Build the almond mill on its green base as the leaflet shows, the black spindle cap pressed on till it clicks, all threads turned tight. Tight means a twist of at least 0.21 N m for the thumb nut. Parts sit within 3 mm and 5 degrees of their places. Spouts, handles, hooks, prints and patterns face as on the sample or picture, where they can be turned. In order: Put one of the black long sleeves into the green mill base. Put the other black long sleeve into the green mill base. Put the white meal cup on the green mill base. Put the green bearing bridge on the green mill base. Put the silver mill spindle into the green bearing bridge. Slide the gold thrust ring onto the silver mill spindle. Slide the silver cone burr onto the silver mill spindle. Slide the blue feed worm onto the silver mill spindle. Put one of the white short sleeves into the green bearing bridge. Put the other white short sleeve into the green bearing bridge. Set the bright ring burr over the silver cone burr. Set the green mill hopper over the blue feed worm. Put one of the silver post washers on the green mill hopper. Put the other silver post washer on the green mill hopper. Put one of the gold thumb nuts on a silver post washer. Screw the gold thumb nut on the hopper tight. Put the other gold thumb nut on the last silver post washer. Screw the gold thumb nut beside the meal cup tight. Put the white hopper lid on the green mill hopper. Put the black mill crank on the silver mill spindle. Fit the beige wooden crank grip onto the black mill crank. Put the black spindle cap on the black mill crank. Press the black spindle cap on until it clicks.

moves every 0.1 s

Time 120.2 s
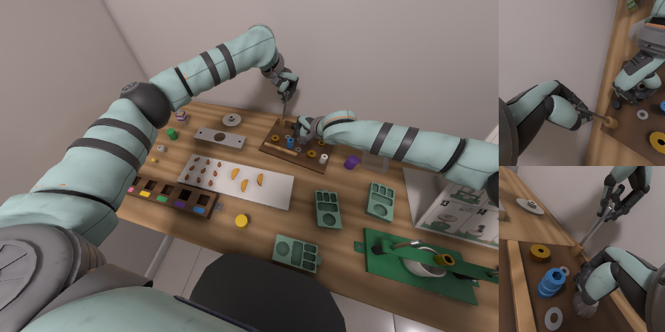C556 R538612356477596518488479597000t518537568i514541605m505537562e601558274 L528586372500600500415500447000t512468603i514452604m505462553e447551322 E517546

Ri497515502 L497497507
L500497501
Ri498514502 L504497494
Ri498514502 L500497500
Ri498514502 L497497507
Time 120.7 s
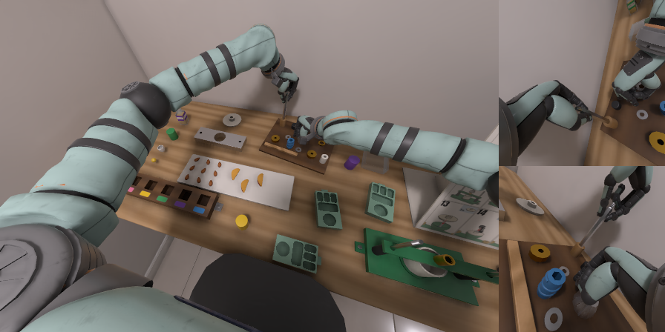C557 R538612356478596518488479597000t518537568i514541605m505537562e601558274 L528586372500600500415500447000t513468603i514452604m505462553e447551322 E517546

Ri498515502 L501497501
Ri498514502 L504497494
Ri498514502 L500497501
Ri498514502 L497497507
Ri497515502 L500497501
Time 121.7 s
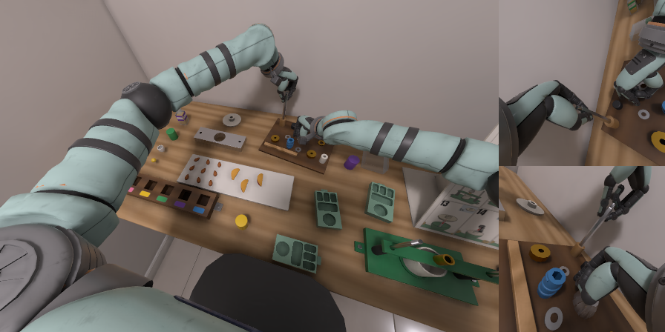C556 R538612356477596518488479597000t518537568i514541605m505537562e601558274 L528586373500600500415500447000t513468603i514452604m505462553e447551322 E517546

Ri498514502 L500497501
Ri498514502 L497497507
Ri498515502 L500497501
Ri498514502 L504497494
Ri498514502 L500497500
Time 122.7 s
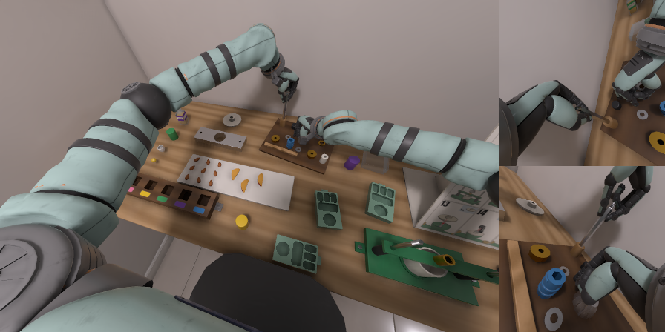C557 R538612356478596518488479597000t518537568i514541605m505537562e602558274 L528586372500600500415500447000t513468603i514452604m505462553e447551322 E517546

Ri498514502 L500497501
Ri498514502 L504497494
Ri498514502 L500497500
Ri498514502 L497497507
Ri497515502 L501497501
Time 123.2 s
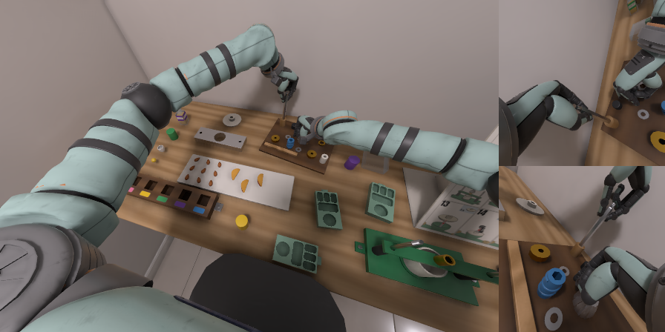C557 R538612356477596518488479597000t518537568i514541605m505537562e601558274 L528586373500600500415500447000t514468603i514452604m505462553e447551322 E517546

Ri498514502 L504496494
Ri498514502 L500497500
Ri498514502 L497497507
Ri497514502 L500497501
L504497495
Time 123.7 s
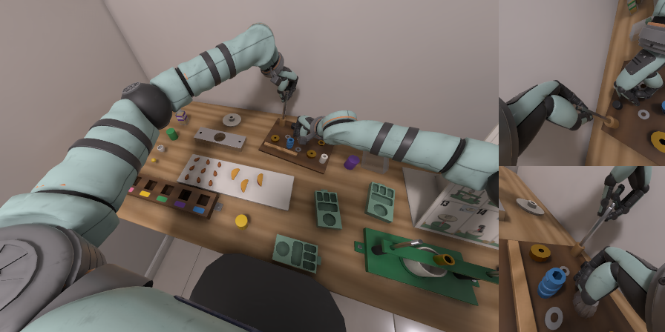C556 R538612356477596518488479597000t518537568i514541605m505537562e601558274 L528586373500600500415500447000t513468603i514452604m505462553e447551322 E517546

L500497501
L497496507
L500497501
Ri498514502 L504497494
Ri498514502 L500497500
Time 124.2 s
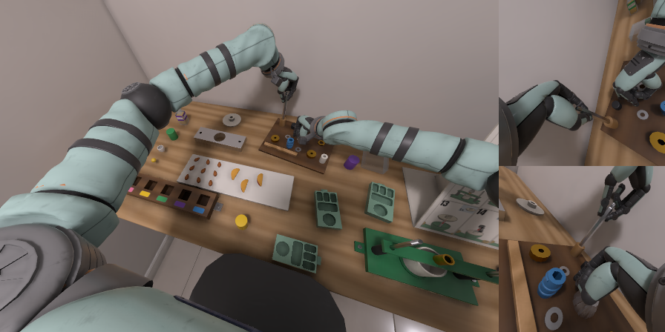C556 R538612356477596518488479597000t518537568i514541605m505537562e601558274 L528586372500600500415500447000t512468603i514452604m505462553e447551322 E517546

Ri498514502 L497497507
Ri498514502 L501497501
Ri498514502 L504496494e500494501
Ri498514502 L500497500
Ri498514502 L497497507
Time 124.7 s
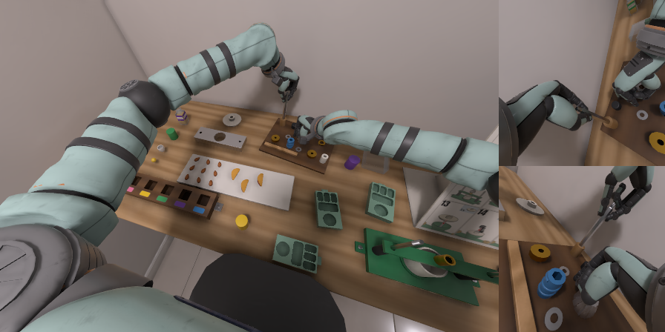C557 R538612356478596518488479597000t518537568i514541605m505537562e602557274 L528586372500600500415500447000t513468603i514452604m505462553e447550322 E517546

Ri498514502 L500497501
Ri498514502 L504497494
Ri498514502 L500497501
Ri498514502 L496497508
Ri498514502 L498497504
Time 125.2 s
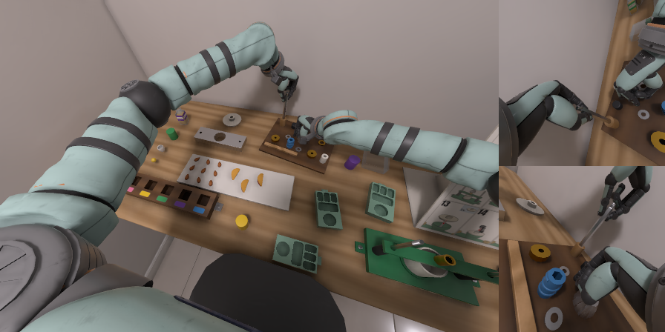C557 R538612356477596518488479597000t518537568i514541605m505537562e601557274 L528585373500600500415500447000t514468603i514452604m505462553e447550322 E517546

Ri498514502 L501497499
Ri498513502 L501497499
Ri498514502
Ri498514502
Ri498514502
Ri498514502
Ri498514502
Ri498514502
Ri498514502
Ri498514502 L500497501
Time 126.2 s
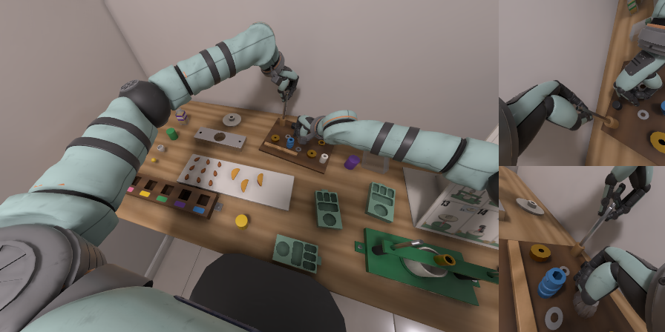C557 R538612356477596518488479597000t518537568i514541605m505537562e601557274 L528585373500600500415500447000t513468603i514452604m505462553e447550322 E517546

Ri498514502 L498497504
Ri498514502 L497497505
Ri498514502 L501497499t503475487i505524487
Ri498513502 L504497494
Ri497514502 L500497500
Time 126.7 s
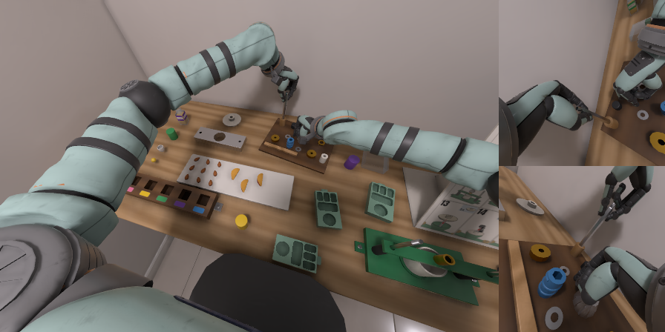C557 R538612356477596518488479597000t518537568i514541605m505537562e601557274 L528585372500600500415500447000t513468603i514452604m505462553e447550322 E517546

Ri497514502 L497497507
Ri497514502 L501497501
L504497494
L500497500
L497497507
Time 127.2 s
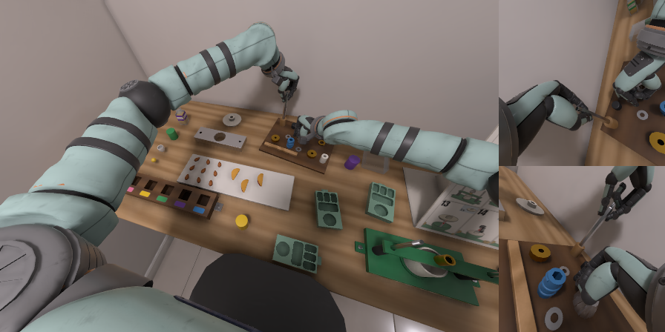C557 R538612356478596518488479597000t518537568i514541605m505537562e602557274 L528585372500600500415500447000t513468603i514452604m505462553e447550322 E517546

L501497501
R500514500 L504497494
L500497500
L497497507
L500497500
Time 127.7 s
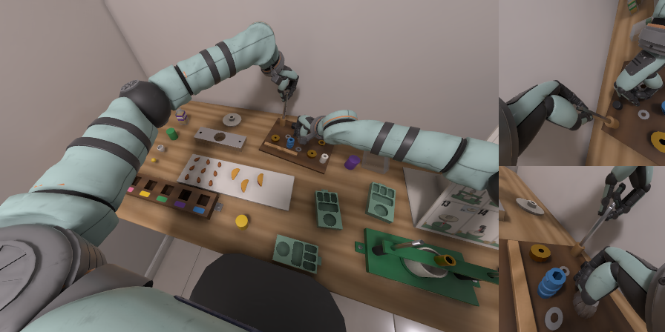C557 R538612356477596518488479597000t518537568i514542605m505537562e601557274 L528585373500600500415500447000t514469603i514452604m505462553e447550322 E517546

Ri498514502 L504497493
Ri498514502 L500497500
Ri498514502 L497497507
Ri498514502 L501497501
Ri498514502 L504497494
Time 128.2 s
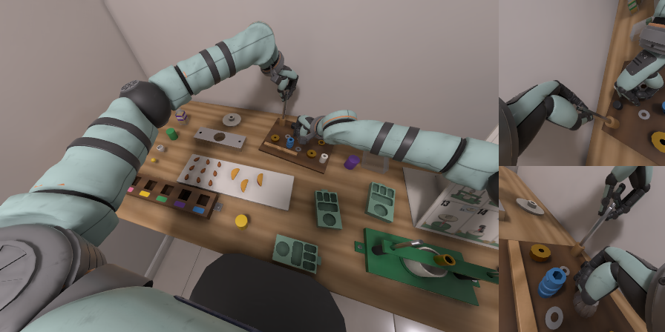C557 R538612356477596518488479597000t518537568i514542605m505537562e601557274 L528585373500600500415500447000t514469603i514452604m505462553e447550322 E517546

Ri498514502 L500497500
Ri498514502 L497497507
Ri498514502 L500497501
Ri498514502 L504497494
Ri498513502 L500497500
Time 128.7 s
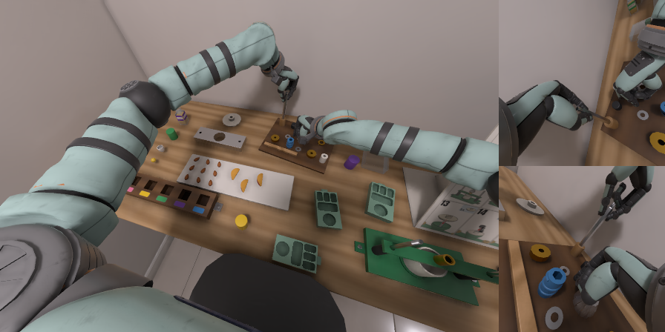C557 R538612356477596518488479597000t518537568i514542605m505537562e601557274 L528585372500600500415500447000t513469603i514452604m505462553e447550322 E517546

Ri498514502 L497496507
Ri498514502 L501496501
Ri498514502 L504497493
Ri498513502 L500497499
Ri498514502 L497497507
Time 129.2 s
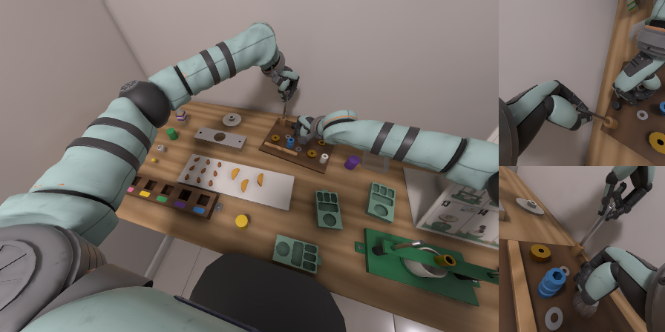C557 R538612356478596518488479597000t518537568i514541605m505537562e602557274 L528585372500600500415500447000t513468603i514452604m505462553e447550322 E517546

Ri498514502 L501497501
Ri498514502 L504497494
Ri498513502 L500497500
Ri498514502 L497496507
Ri498514502 L500497501
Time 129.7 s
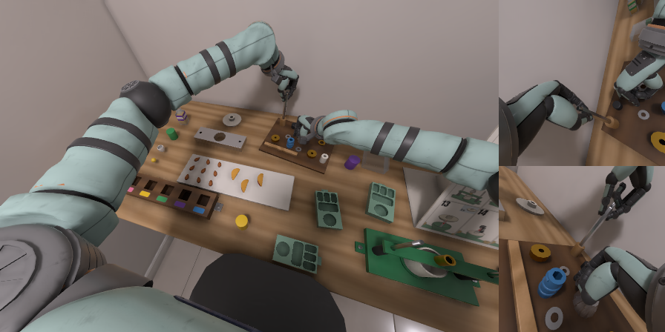C557 R538612356477596518488479597000t518537568i514542605m505537562e601557274 L528585373500600500415500447000t514469603i514452604m505462553e447550322 E517546

Ri498514502 L504497493
Ri498513502 L500497500
Ri498514502 L497496507
Ri498514502 L501497501
Ri498514502 L504497494
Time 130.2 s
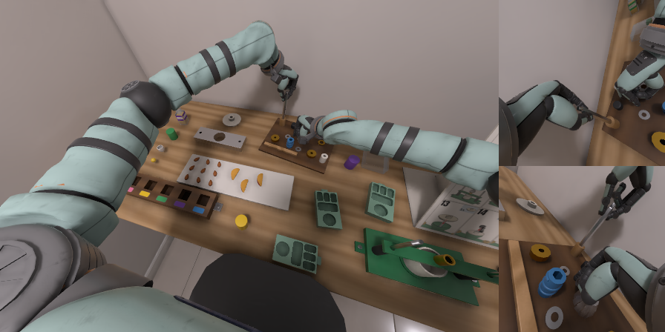C557 R538612356477596518488479597000t518537568i514542605m505537562e601557274 L528585373500600500415500447000t514469603i514452604m505462553e447550322 E517546

Ri498513502 L500497499
Ri498514502 L497497506
Ri498514502 L500497501
Ri498514502 L504497494
Ri498513502 L500497500
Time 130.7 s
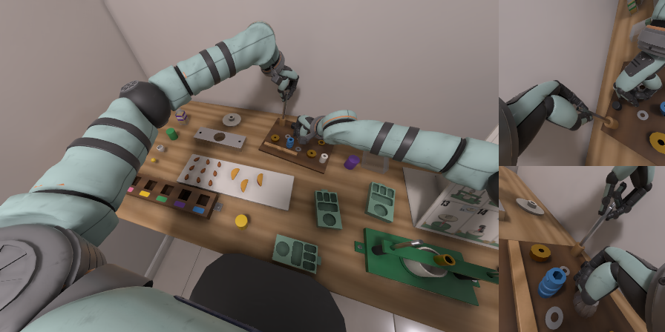C557 R538612356477596518488479597000t518537568i514542605m505537562e601557274 L528585372500600500415500447000t513469603i514452604m505462553e447550322 E517546

Ri498514502 L497496507
Ri498514502 L501496501
Ri498513502 L504497494
Ri498513502 L500497499
Ri498514502 L497496506
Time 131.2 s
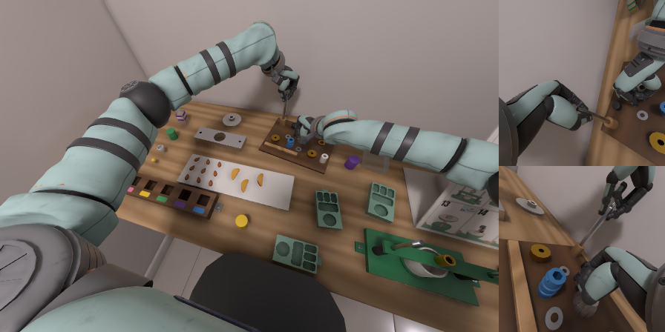C557 R538612356478596518488479597000t518537568i514541605m505537562e602557274 L528585372500600500415500447000t513468603i514452604m505462553e447550322 E517546

Ri498514502 L501497501
Ri498514502 L504497494e500495500
Ri498513502 L500497500
Ri498514502 L497496507
Ri498514502 L500496501
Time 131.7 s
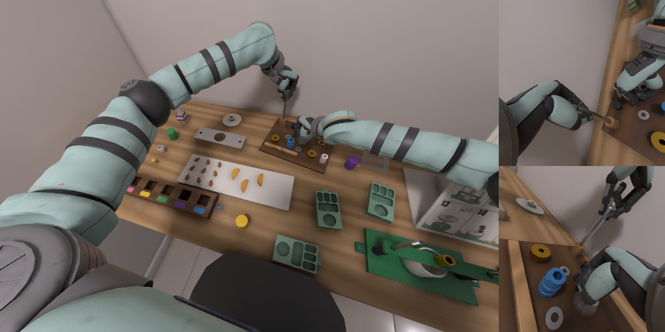C557 R538612356477596518488479597000t518537568i514542605m505537562e601558274 L528585373500600500415500447000t514469603i514452604m505462553e447549322 E517546

Ri498513502 L504497494
Ri498513502 L500497500
Ri498514502 L497496506
Ri498514502 L501496500
Ri498513502 L504497494
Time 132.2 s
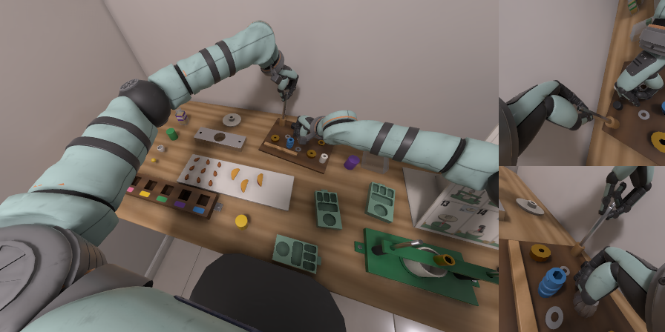C557 R538612356477596518488479597000t518537568i514542605m505537562e601558274 L528585373500600500415500447000t513469603i514452604m505462553e447549322 E517546

Ri498513502 L500497500
Ri498514502 L497496507
Ri498514502 L500496501
Ri498513502 L504497494
Ri498513502 L500497500
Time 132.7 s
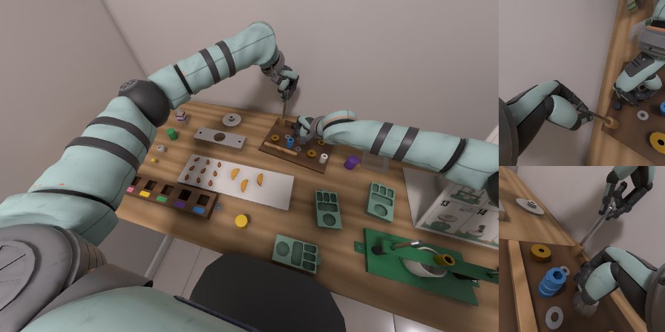C557 R538612356477596518488479597000t518537568i514542605m505537562e601557274 L528585372500600500415500447000t513469603i514452604m505462553e447549322 E517546

Ri498513502 L496496507
Ri498514502 L499497504
Ri498513502 L501497498
Ri498513502
R500515500i498513502
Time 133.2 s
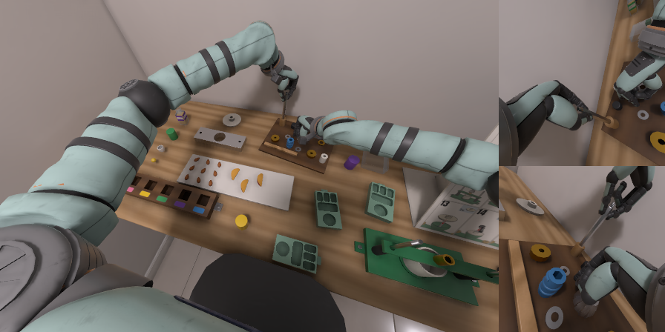C557 R538612356477596518488479597000t518537568i514542605m505537562e601558274 L528585373500600500415500447000t513468603i514452604m505462553e447550322 E517546

Ri498513502 L501497500
Ri498513502
Ri498513502
Ri498513502
Ri498513502
Ri498513502
Ri498513502 L500497501
Ri498513502 L498497504
Ri498513502 L497497506
Ri498513502 L501497500
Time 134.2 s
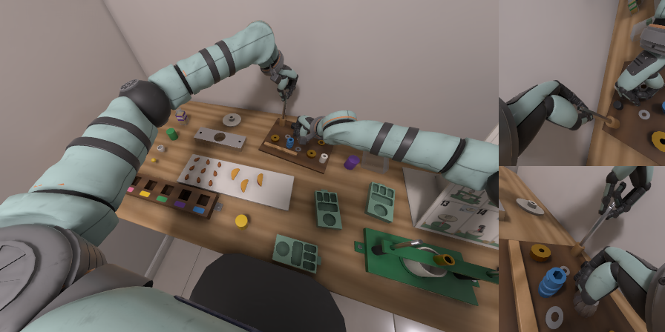C556 R538612356477596518488479597000t518537568i514542605m505537562e601558274 L528585374500600500415500447000t514469603i514452604m505462553e447550322 E517546

Ri498513502 L504497494
Ri498513502 L500497500
Ri498513502 L497497507
Ri498514502 L500497501
Ri498513502 L504497494
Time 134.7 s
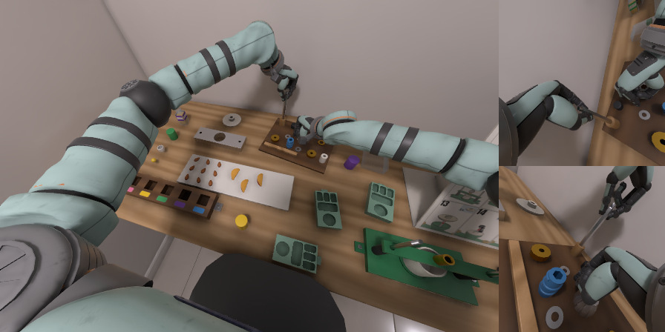C556 R538612356477596518488479597000t518537568i514542605m505537562e601558274 L528585373500600500415500447000t514469603i514452604m505462553e447550322 E517546

Ri498513502 L500497500
Ri498513502 L496496507
Ri498514502 L500496501
Ri498513502 L504497494
Ri498513502 L500497500
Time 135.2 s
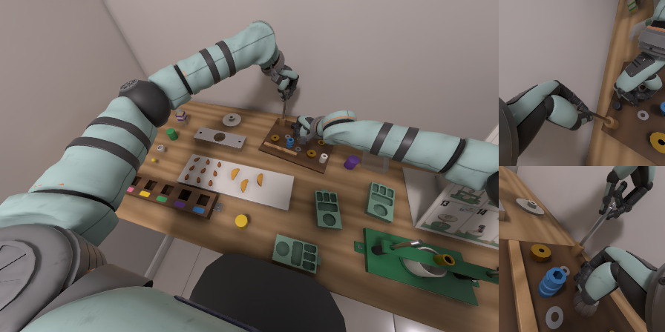C557 R538612356477596518488479597000t518537568i514542605m505537562e601558274 L528585372500600500415500447000t513468603i514452604m505462553e447550322 E517546

Ri498513502 L497496507
Ri498513502 L501497501
Ri498513502 L504497494
Ri498513502 L500497500
Ri498513502 L497497507
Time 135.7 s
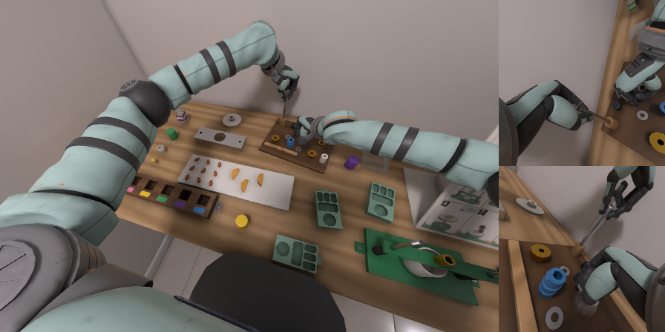C557 R538612356478596518488479597000t518537568i514542605m505537562e601558274 L528585373500600500415500447000t513468603i514452604m505462553e447550322 E517546

Ri498514502 L500497501
Ri498513502 L504497494
Ri498513502 L500497500
Ri498513502 L497496507
Ri498513502 L501497501
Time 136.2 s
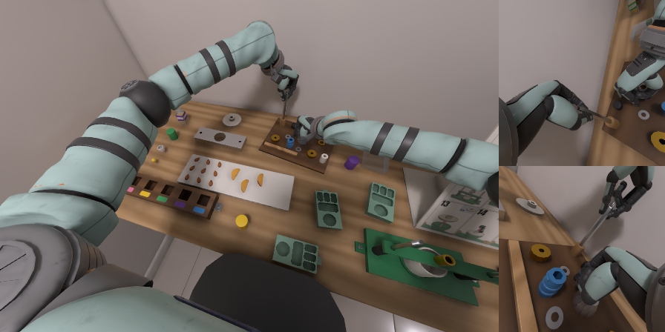C557 R538612356477596518488479597000t518537568i514542605m505537562e601558274 L528585373500600500415500447000t514468603i514452604m505462553e447550322 E517546

Ri498513502 L504497494
Ri498513502 L500497500
Ri498513502 L496496507
Ri498513502 L500497501
Ri498513502 L504497494t501475487i505524486
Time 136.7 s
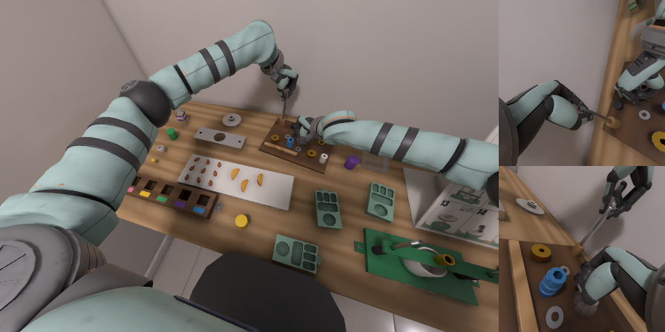C556 R538612356477596518488479597000t518537568i514542605m505537562e601558274 L528584373500600500415500447000t514469603i514452604m505462553e447550322 E517546

Ri498513502 L500497500
Ri498513502 L497497507
Ri498513502 L501497501
Ri498513502 L504497494
Ri498513502 L500497500
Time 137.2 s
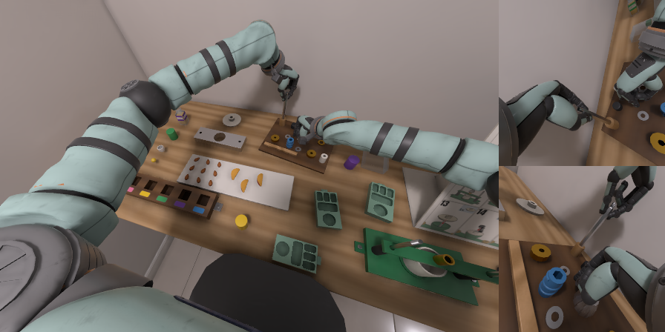C557 R538612356477596518488479597000t518537568i514542605m505537562e601558274 L528584372500600500415500447000t512468603i514452604m505462553e447550322 E517546

Ri498513502 L496497507
Ri498513502 L500497501
Ri498513502 L504497494
Ri498513502 L500497500
Ri498513502 L496497507
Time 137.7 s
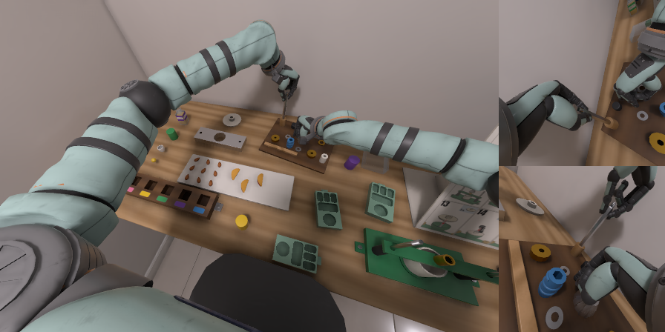C557 R538612356478596518488479597000t518537568i514542605m505537562e601558274 L528584372500600500415500447000t512468603i514452604m505462553e447550322 E517546

Ri498513502 L500497502
Ri498513502 L504497494e501495501
Ri498513502 L500497500
Ri498513502 L496496508
Ri498513502 L500497502
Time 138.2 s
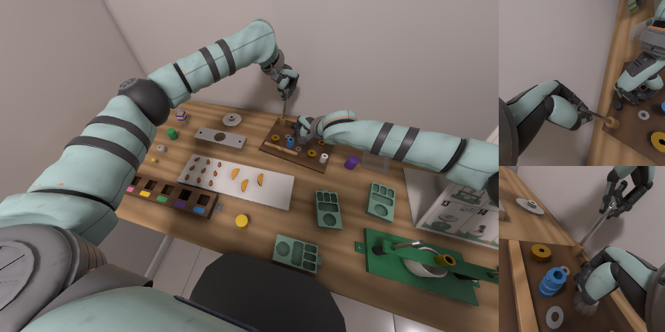C557 R538612356477596518488479597000t518537568i514542605m505537562e601558274 L528584373500600500415500447000t513468603i514452604m505462553e447549322 E517546

Ri498513502 L504497494
Ri498513502 L500497500
Ri498513502 L496496507t505475487
Ri498513502 L500497501
Ri498513502 L504497494
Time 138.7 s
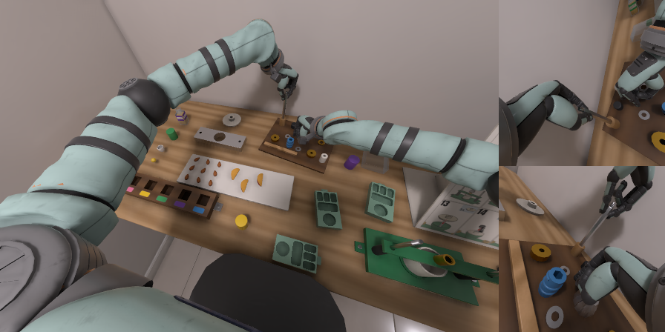C557 R538612356477596518488479597000t518537568i514543605m505537562e601558274 L528584373500600500415500447000t513469603i514452604m505462553e447549322 E517546

Ri498513502 L500496500
Ri498513502 L497496507
Ri498513502 L500497501
Ri498513502 L504497494
Ri498513502 L500496500
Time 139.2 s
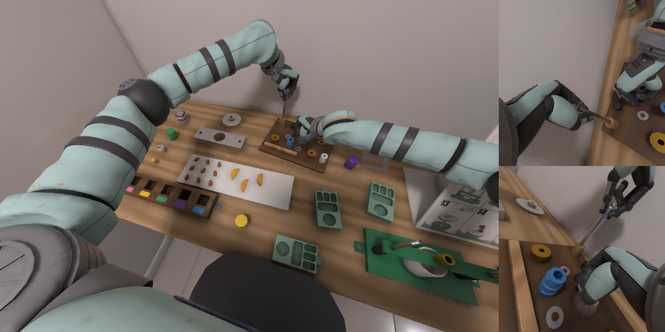C557 R538612356477596518488479597000t518537568i514542605m505537562e601558274 L528584372500600500415500447000t513469603i514452604m505462553e447549322 E517546

Ri498513502 L497496507
Ri498513502 L501497501
Ri498513502 L504496494
Ri498513502 L500496500
Ri498513502 L497497507
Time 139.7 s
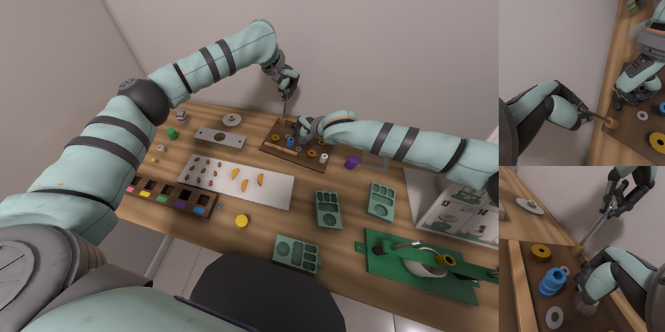C557 R538612356478596518488479597000t518537568i514542605m505537562e602558274 L528584372500600500415500447000t513469603i514452604m505462553e447549322 E517546

Ri498513502 L500497501
Ri498513502 L504496494
Ri498513502 L500496500
Ri498513502 L497496507
Ri498513502 L501497501
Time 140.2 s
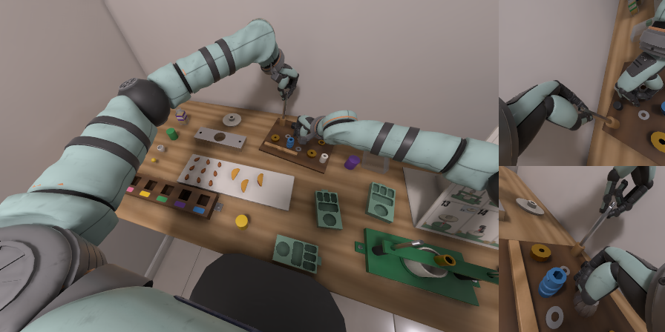C557 R538612356477596518488479597000t518537568i514542605m505537562e601558274 L528584373500600500415500447000t514469603i514452604m505462553e447549322 E517546

Ri498513502 L504497494
Ri498513502 L500496500
Ri498513502 L496496508
Ri498513502 L498497504
Ri498513502 L501497498
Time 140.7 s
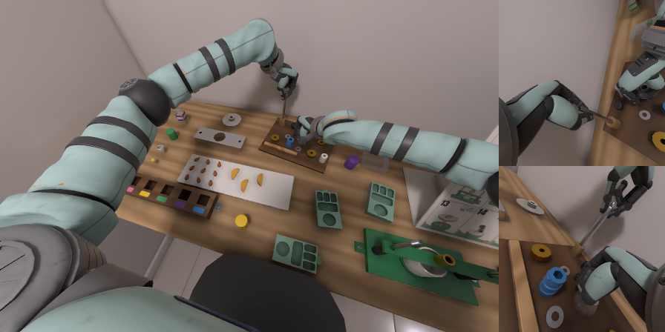C557 R538612356477596518488479597000t518537568i514543605m505537562e601558274 L527584373500600500415500447000t514469603i514452604m505462553e447549322 E517546

Ri498513502
Ri498513502
Ri498513502 L501497500
Ri498513502
Ri498513502
Ri498513502
Ri498513502
Ri498513502
Ri498513502 L500497501
Ri498513502 L498497504
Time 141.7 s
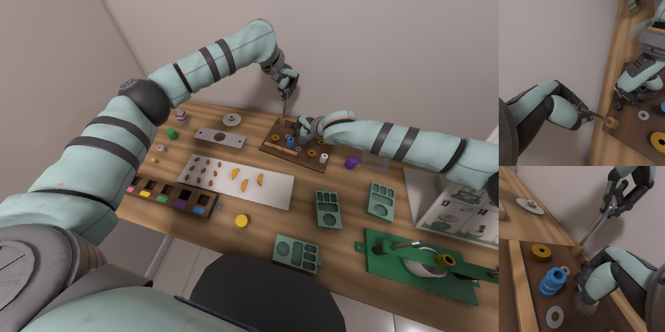C557 R538612356477596518488479597000t518537568i514543605m505537562e601558274 L528584373500600500415500447000t513469603i514452604m505462553e447549322 E517546

Ri498513502 L497497506
Ri498512502 L501497499
Ri498512501 L504497494
L500497500
Ri498513502 L496497507
